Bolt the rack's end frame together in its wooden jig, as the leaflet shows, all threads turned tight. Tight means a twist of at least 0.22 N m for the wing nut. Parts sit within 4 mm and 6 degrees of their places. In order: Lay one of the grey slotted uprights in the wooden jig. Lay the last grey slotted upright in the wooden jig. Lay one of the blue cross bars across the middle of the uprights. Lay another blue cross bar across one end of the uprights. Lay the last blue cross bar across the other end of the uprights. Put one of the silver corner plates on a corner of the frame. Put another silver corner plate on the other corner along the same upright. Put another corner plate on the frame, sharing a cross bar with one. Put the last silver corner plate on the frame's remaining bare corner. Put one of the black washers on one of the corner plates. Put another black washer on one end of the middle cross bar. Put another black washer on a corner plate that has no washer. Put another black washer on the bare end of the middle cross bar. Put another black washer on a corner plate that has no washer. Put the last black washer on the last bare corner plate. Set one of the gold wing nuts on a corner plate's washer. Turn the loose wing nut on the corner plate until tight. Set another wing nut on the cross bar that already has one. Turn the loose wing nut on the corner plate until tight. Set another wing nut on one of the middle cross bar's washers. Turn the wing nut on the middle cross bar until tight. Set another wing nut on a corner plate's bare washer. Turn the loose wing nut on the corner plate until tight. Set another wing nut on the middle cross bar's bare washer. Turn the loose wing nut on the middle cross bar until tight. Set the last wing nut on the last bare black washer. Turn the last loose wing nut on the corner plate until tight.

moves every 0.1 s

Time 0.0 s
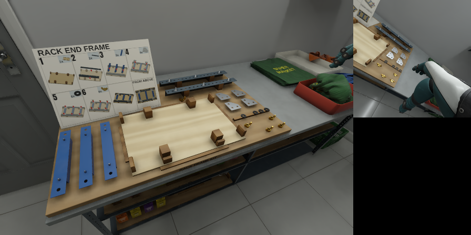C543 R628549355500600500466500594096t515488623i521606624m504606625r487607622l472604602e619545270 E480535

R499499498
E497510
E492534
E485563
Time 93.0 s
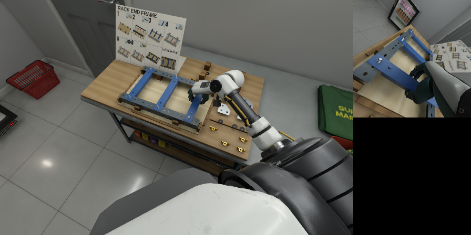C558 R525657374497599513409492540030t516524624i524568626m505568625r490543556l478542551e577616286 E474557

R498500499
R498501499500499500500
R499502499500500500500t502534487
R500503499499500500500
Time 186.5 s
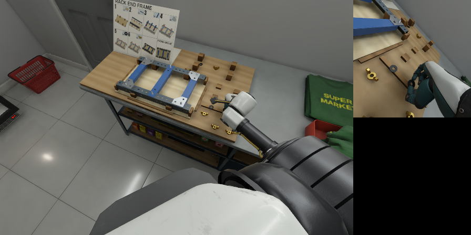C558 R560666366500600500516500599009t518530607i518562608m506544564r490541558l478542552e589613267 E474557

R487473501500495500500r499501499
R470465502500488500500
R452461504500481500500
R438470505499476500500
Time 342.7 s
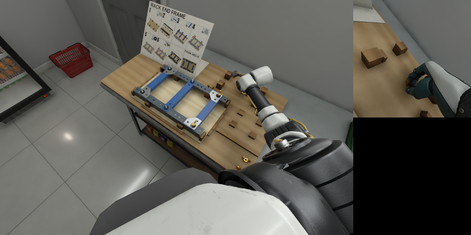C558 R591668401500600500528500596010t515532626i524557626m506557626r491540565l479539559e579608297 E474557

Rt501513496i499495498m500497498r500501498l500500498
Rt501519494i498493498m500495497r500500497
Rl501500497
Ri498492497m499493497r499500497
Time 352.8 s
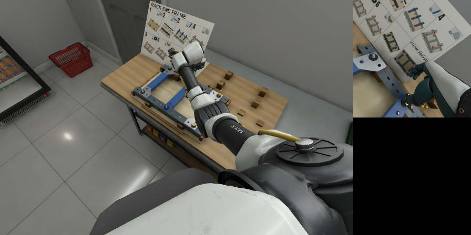C558 R522652418500600500528500596050t518511625i523576625m507577625r490540566l478539559e528607315 E474557

R513498499500492500500t500510499
R513498495500492500500t497510499
R511498491500491500500t495507499
R509499487500491500500t493504500
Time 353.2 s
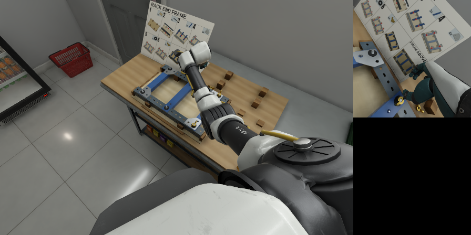C558 R526652417500600500517500599039t521522624i523576625m507577625r490540566l478539559e533609313 E474557

R504500484500491500500t493500500
R499500483500491500500t493497500
R494500483500491500500t494494501
R490499486500491500500t496492501
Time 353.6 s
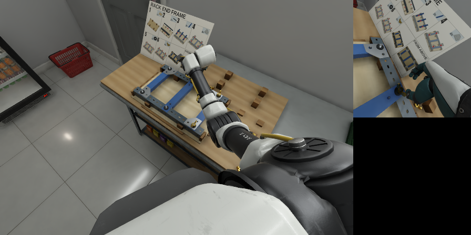C558 R526652412500600500505500600037t512525623i523576625m507577625r490540566l478539559e537613309 E474557

R486499489500491500500t499492501
R483499493500491500500t501492501
R482499497500491500500t503493501
R484498502500492500500t504495500
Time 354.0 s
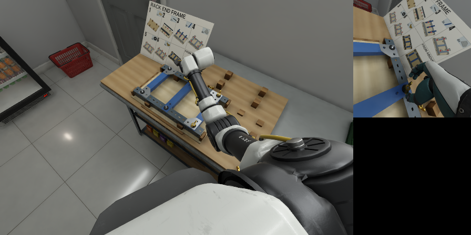C558 R520652410500600500493500600044t510517624i523576625m507577625r490540566l478539559e536615307 E474557

R485498506500492500500t506497500
R488497509500492500500
R491497511500491500500t506501500
R496497512500491500500t506503500
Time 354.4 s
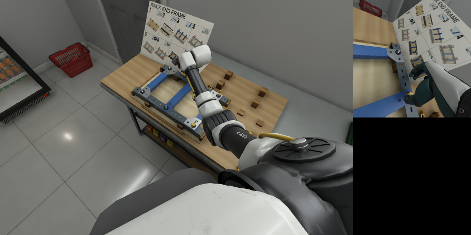C558 R516652413500600500481500598050t513511624i523576625m507577625r490540566l478539559e533611311 E474557

R500498512500492500500t505505500
R504498511501492500500t504508500
R508498509501492500500t501509500
R511497505501491500500t499510500
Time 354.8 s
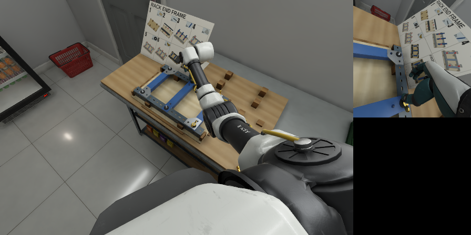C558 R516653417500600500471500596050t520511625i523576625m507577625r490540566l478539559e534607316 E474557

R513497501501491500500t496509500
R514498496500491500500t495508499
R514499492500492500500t493504499
R511499488500492500500t492500499
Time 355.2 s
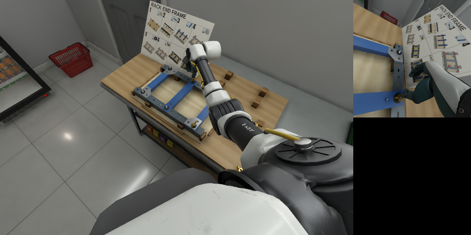C558 R521652417500600500459500591037t519525624i523576625m507577625r490540566l478539559e539606316 E474557

R508499484500491499500t493496500
R503500482500491499500t494494501
R498500482500491500500t496492501
R493500483499491500500t498491501
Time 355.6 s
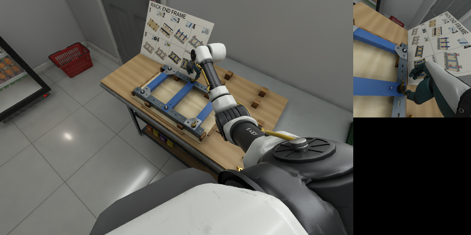C558 R522652412500600501449499586038t511523624i523576625m507577625r490540566l478539559e544610312 E474557

R489499485499491500500t501491501
R485499489500491500500t503492501
R483499493500492500500t505495501
R484498498500492500500t506497500
